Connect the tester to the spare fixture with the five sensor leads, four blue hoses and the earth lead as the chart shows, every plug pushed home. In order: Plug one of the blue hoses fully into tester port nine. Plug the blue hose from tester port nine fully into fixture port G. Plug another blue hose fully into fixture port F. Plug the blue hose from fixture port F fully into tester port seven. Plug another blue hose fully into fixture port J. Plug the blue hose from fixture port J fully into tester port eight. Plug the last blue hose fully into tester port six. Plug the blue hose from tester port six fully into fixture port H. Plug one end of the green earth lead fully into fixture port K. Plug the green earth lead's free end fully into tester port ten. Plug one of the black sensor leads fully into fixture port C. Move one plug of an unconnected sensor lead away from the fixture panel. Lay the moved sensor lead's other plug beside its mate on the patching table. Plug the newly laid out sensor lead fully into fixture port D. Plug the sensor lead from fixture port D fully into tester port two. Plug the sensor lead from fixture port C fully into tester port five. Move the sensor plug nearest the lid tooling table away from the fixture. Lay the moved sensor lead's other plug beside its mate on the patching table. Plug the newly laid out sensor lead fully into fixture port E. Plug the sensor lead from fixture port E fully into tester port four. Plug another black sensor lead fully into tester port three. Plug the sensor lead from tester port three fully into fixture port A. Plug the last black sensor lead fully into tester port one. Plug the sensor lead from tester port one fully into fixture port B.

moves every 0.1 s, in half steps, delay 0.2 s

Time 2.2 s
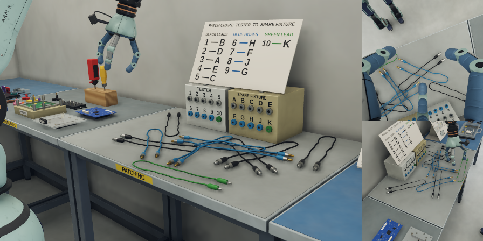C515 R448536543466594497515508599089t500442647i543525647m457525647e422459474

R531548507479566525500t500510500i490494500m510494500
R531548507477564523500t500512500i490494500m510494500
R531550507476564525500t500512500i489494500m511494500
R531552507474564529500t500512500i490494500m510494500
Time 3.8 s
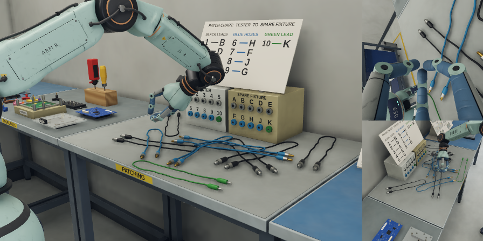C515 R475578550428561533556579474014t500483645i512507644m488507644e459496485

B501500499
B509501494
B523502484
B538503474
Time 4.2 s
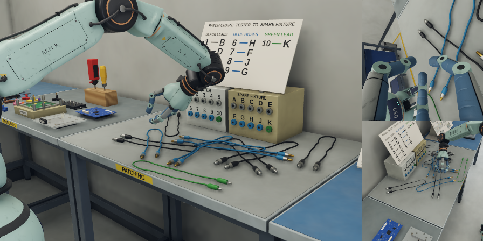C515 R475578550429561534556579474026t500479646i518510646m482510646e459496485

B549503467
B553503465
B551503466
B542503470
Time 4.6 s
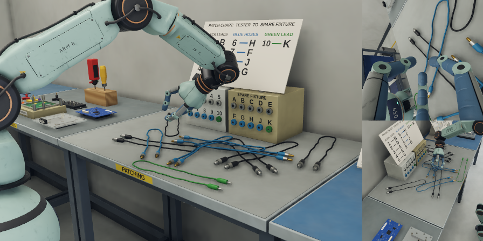C515 R491578557431561539554579470026t500479646i518511646m482510646e470496492

B528502480
B512501491
hold
hold
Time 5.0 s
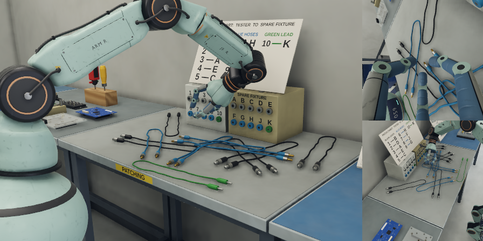C515 R512578564435561544551579465026t500479646i518511646m482511646e485496502

hold
hold
hold
hold
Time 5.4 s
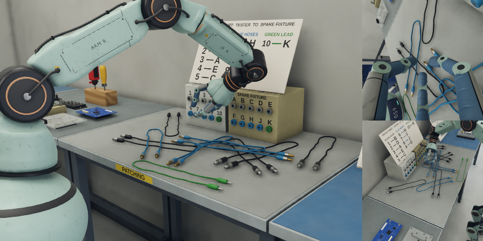C515 R512578563435561545551579466026t500479646i518511646m482511646e485496501

hold
R507524492500502500500
R514548486500504500500
R510552491
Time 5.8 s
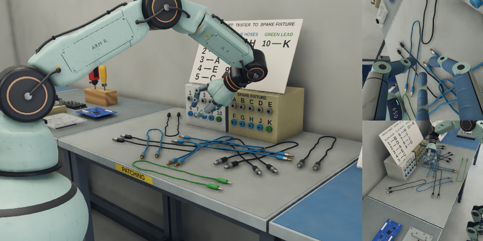C515 R512578564435561545551579465026t500479646i518511646m482511646e485496501

R501544498
R495526502
hold
hold
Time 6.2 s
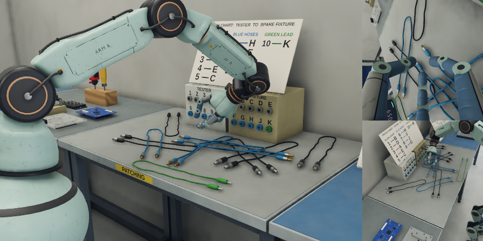C515 R513588562435561546550579465026t500479646i518511646m482511646e488502502

hold
R485508511500504500500t500503499i497498499m503498499
R468516522500506500500t500509497i489494495m511494495
R458524526500508500500t500504499i495497498m505497498
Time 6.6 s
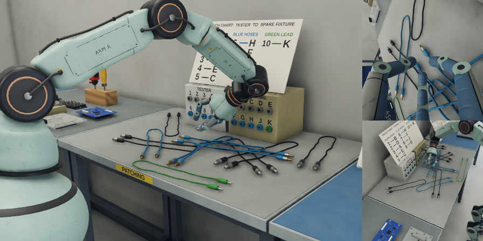C515 R513589562436561546550579464026t500479646i518511646m482511646e488502502

R458530526500508500500t500509496i488493494m512493494
R468532522t500496502i505503503m495503503
R477532515500502500500
R489534506
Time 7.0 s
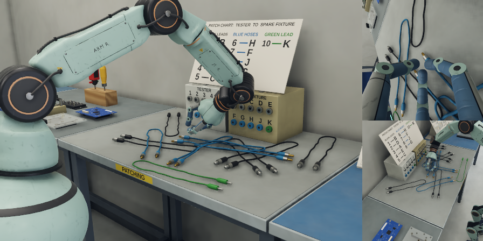C515 R504595568438561549548579462006t500487643i509505642m491505642e485500505

R497532501
R500522500
hold
Ri501504501m499504501
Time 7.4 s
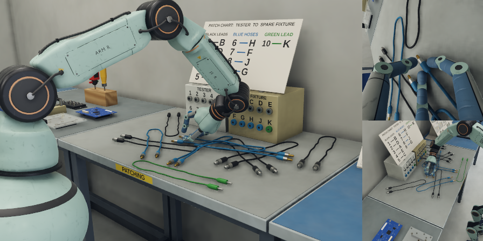C515 R502601569438561550548579462020t500481646i516507646m484507646e486503507

Rm499505501
Rt500507500i492498501m508499501
Ri482493491m518493491
Ri483493492m517493492
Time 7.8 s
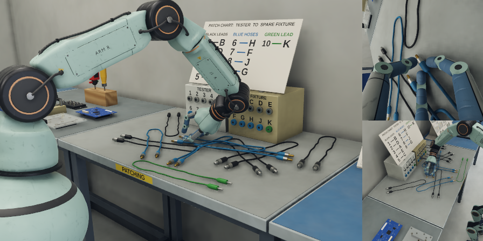C515 R502602569439561550548579462019t500481647i516506645m484506645e486503507

Ri487497493m513497493
Rt500502500i488499494m512500494
Rt500503499
Rt500504499
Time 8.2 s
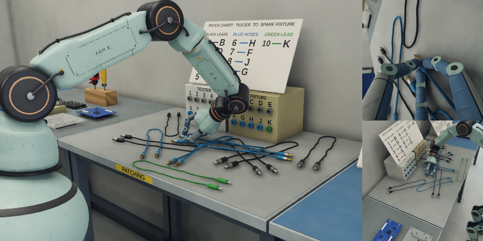C515 R502602570439561550548579462008t500487647i511502645m488502645e486504507

hold
hold
hold
R500486500
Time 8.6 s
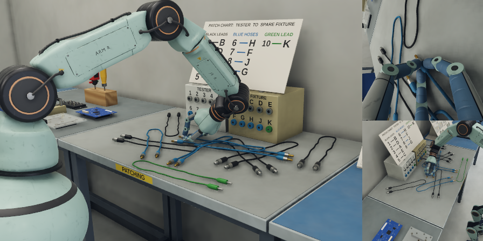C515 R502602570438561550548579462007t500489647i511503645m488504644e486503507

R500470500
R503454499
R503450497
R503466497
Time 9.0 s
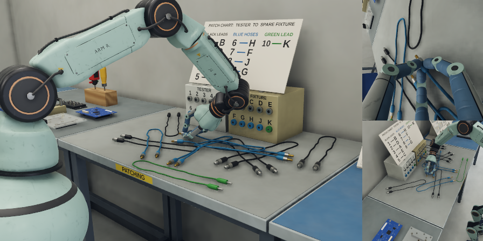C515 R502598570439561550548579462007t500489647i511504645m488504645e485501507

hold
hold
hold
R500496500498502499500
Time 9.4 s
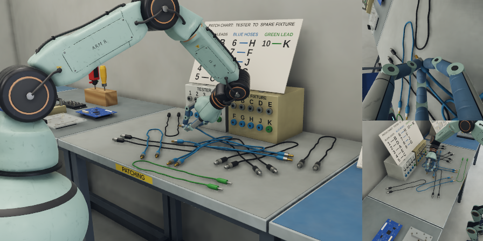C515 R502592569439561550548579461007t500489647i511504645m488504645e483497505

R499478502495506496500
R499458502490512494500
R500458504479522488500
R502464507471532482500
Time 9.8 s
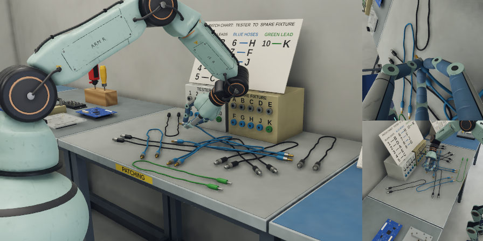C515 R503589569441564550548577458007t500489647i511504645m488504645e482494505

R503470510471540480500
R503474510475544477500
R502478511479544477500
R504478512481546478500
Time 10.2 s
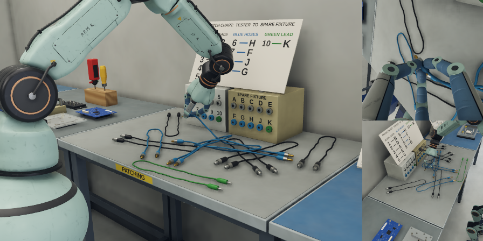C515 R504582571464580548542560432007t500489647i512504645m489504645e472479503

R506484513487548478500
R507488516494548476500
R506496517498550478500
R506504517502550479500
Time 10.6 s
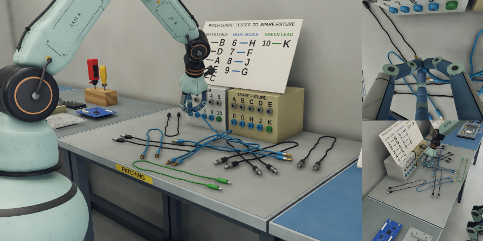C515 R506578574495589546523546414007t500489647i512504645m489504645e459468501

R507514516508550480500
R506520513514550482500
R504524512518548481500
R504526512522546483500
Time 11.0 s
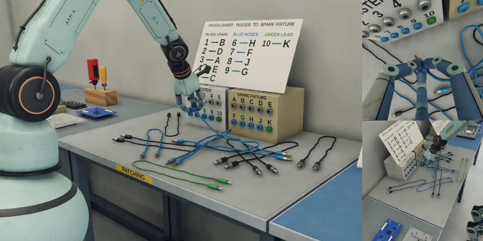C515 R509580577526585545496547412007t500489647i512504645m489504645e452464502

R506530511526542482500
R508530512532540484500
R511532515536536486500
R514532518537532487500
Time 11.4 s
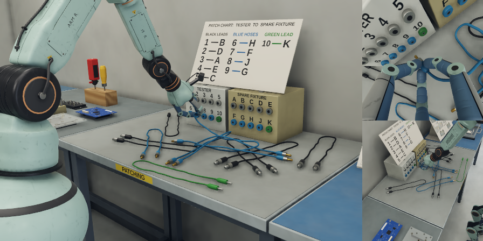C515 R511585580552572546476564427007t500489647i512504645m489504644e450467509

R519530522530522490500
R521524523517512494500
R514514514508504497500
R505504504
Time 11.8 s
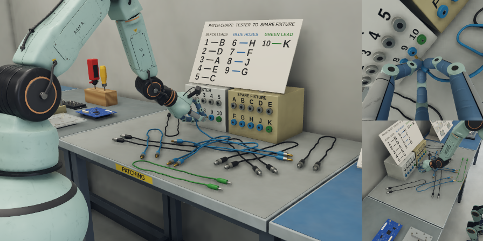C515 R515590585566556550469581450007t500489647i512504645m489504644e452476518

hold
hold
R500502500
hold
hold
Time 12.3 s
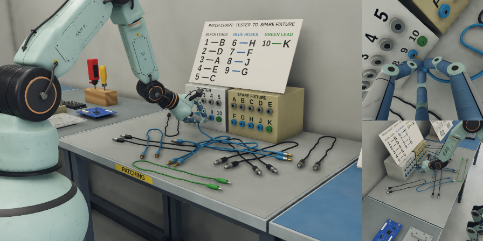C515 R516591586567554550470582452007t500489647i512504645m489504644e454479520

hold
hold
hold
hold
hold
